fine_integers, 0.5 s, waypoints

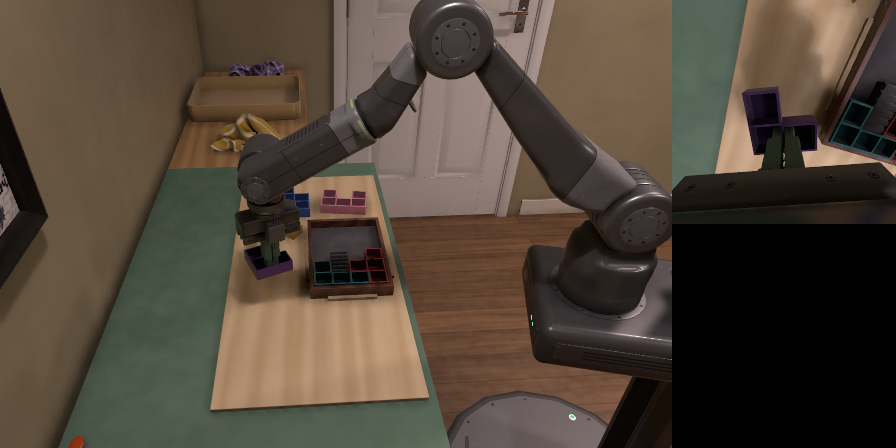R 673 51 91, 0 0 -100, -79 -62 0, 2. Base. Camera 394 816 746, 16 -80 -57, -98 -20 0
67314,5146,9064,-28247,13728,6,177,0,0,0

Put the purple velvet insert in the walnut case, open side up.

65229,-2521,9128,-20986,23450,-20,0,-3,14,1
